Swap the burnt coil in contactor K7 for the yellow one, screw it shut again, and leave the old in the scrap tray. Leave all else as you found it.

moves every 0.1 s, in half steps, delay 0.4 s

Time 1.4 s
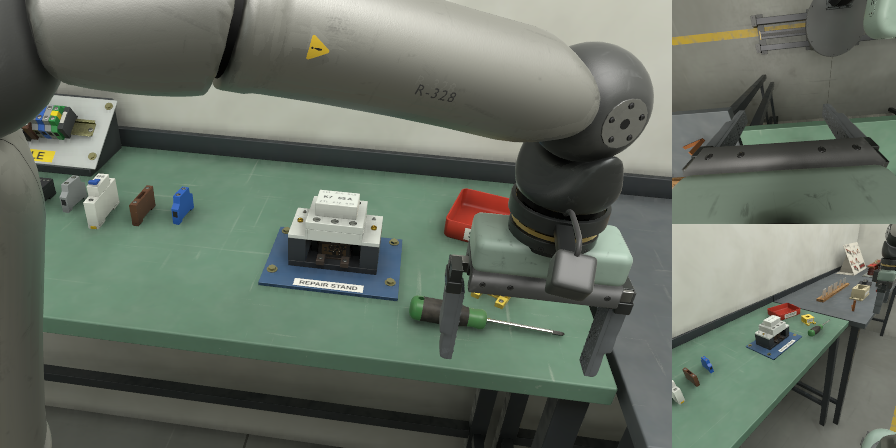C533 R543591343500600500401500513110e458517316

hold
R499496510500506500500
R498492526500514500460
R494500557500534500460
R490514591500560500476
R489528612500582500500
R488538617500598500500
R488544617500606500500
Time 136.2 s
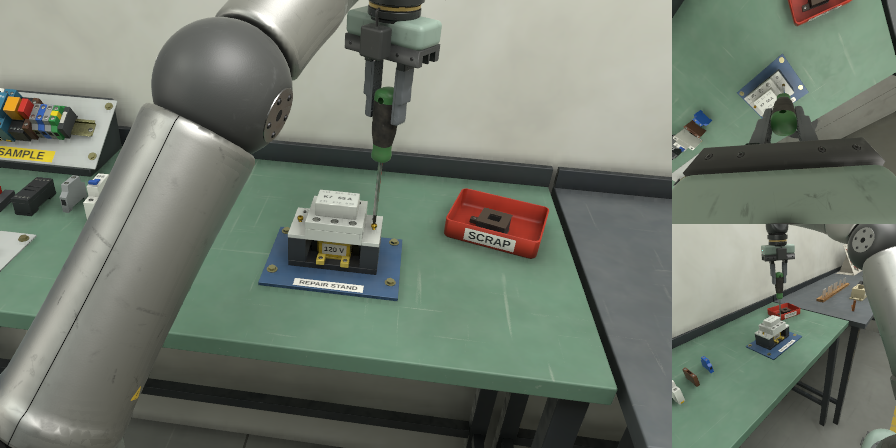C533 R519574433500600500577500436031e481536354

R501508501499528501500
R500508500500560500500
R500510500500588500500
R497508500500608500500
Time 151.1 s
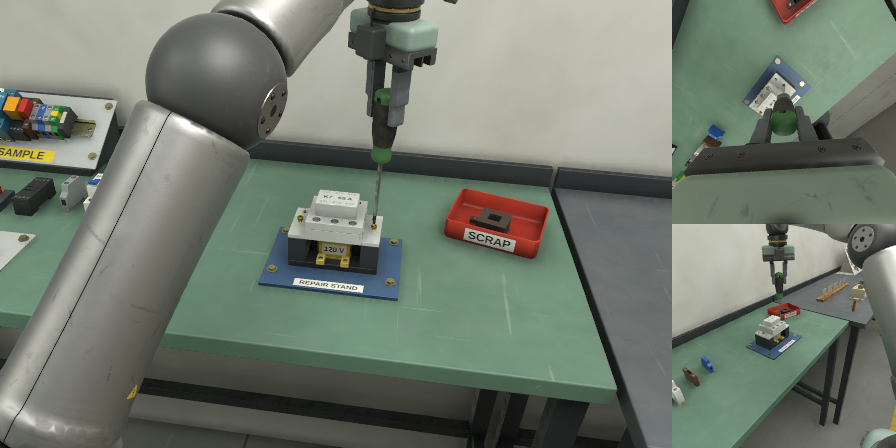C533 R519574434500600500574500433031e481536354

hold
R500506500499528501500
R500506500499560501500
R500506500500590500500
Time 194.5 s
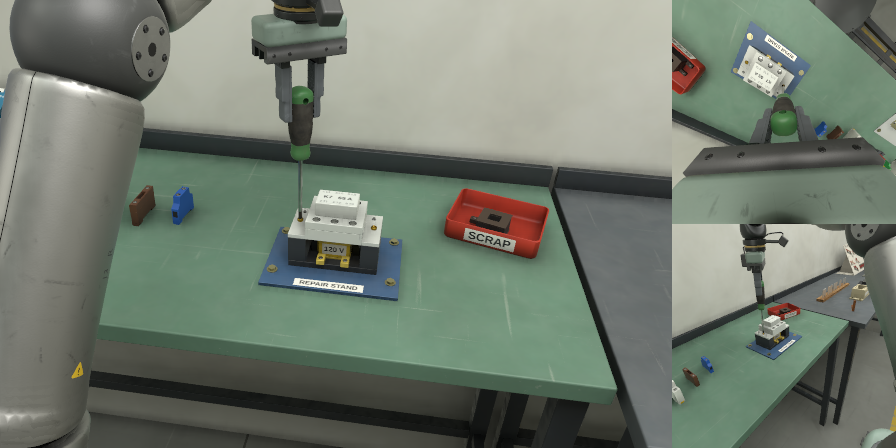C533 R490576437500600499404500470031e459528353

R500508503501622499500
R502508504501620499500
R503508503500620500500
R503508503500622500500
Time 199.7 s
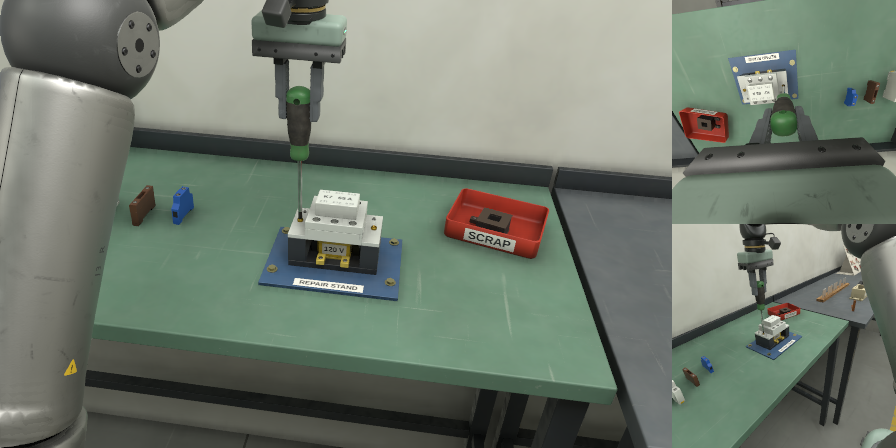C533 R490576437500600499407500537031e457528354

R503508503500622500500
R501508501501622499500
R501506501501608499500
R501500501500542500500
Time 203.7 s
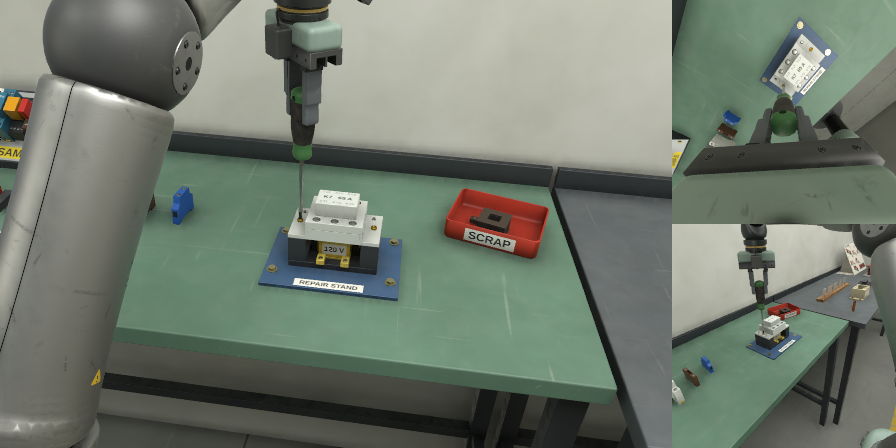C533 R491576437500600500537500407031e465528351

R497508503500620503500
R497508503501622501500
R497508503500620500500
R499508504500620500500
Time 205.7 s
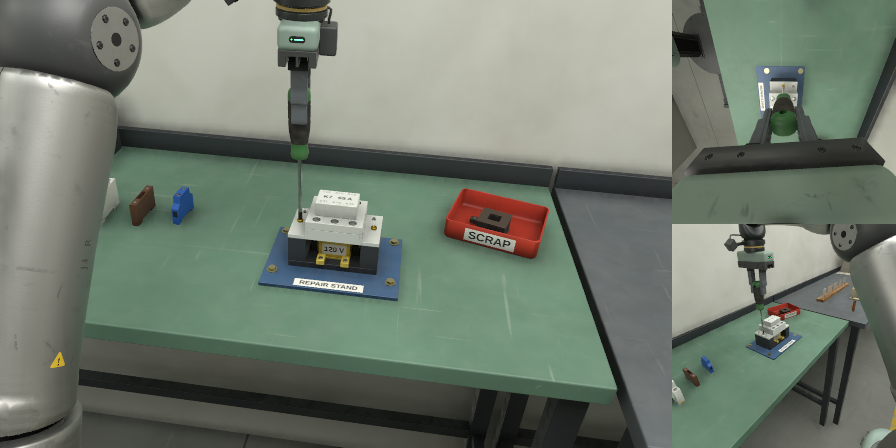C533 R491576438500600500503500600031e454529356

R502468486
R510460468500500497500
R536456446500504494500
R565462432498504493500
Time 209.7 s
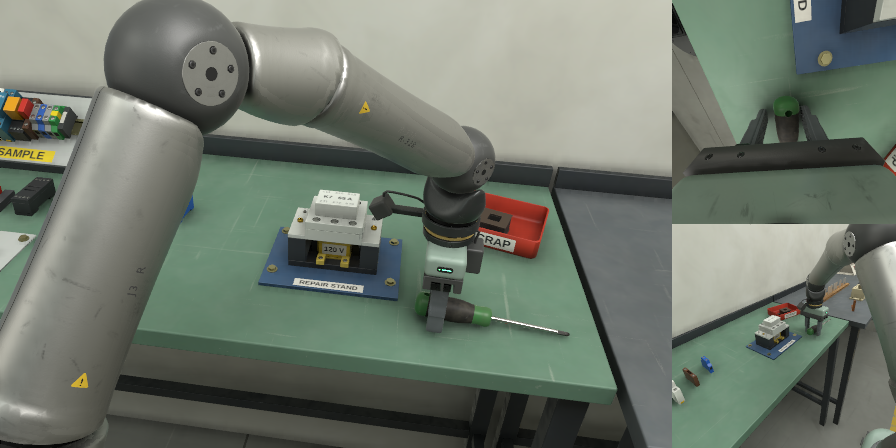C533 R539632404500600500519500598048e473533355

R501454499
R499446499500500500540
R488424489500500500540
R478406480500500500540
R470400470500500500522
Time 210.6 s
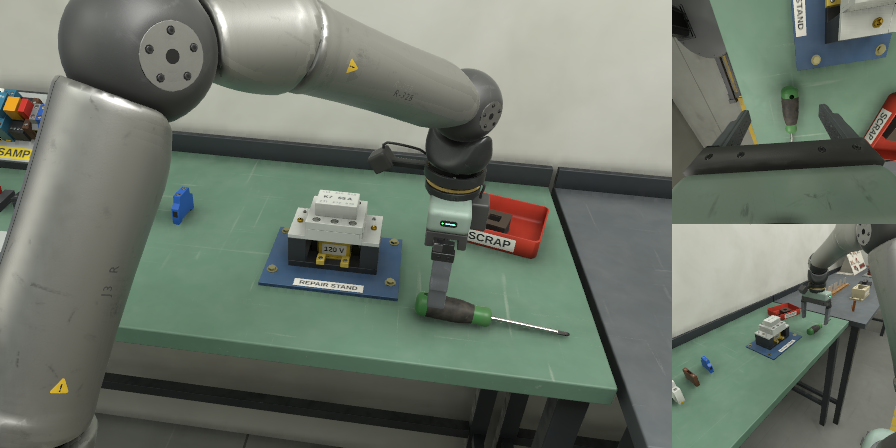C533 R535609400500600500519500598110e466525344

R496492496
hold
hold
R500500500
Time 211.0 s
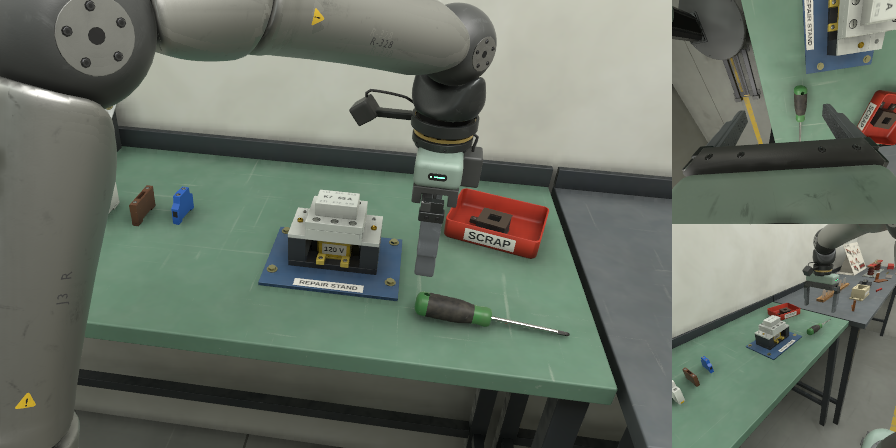C533 R530595395500600500519500598110e461522337

hold
hold
hold
hold
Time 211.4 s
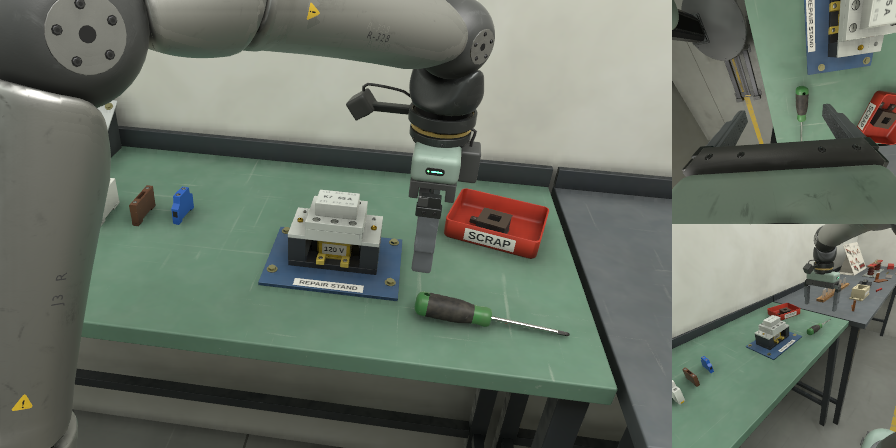C533 R530595395500600500519500598110e461522337

hold
hold
hold
hold
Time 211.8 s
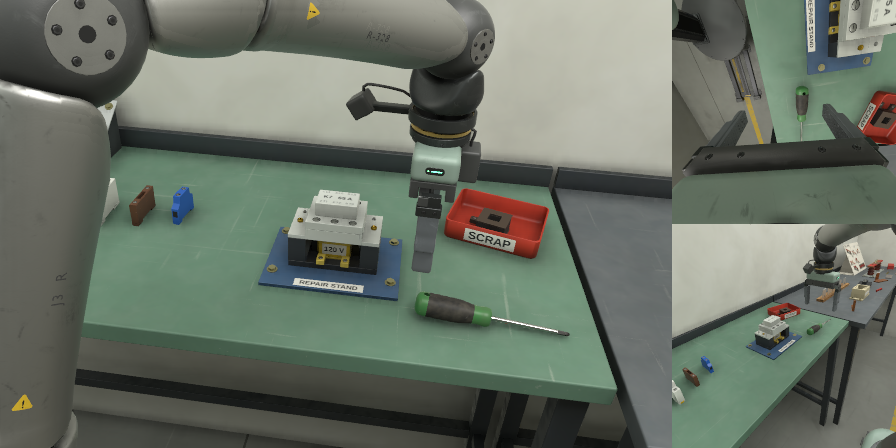C533 R530595395500600500519500598110e461522337

hold
hold
hold
hold
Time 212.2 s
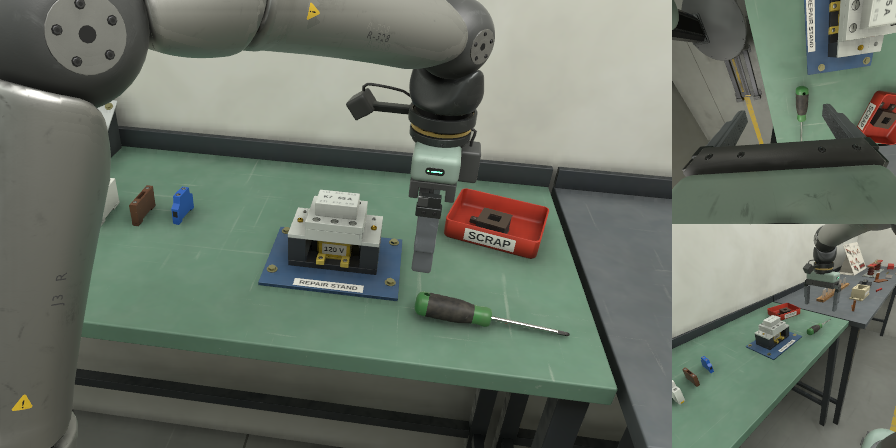C533 R530595395500600500519500598110e461522337

done
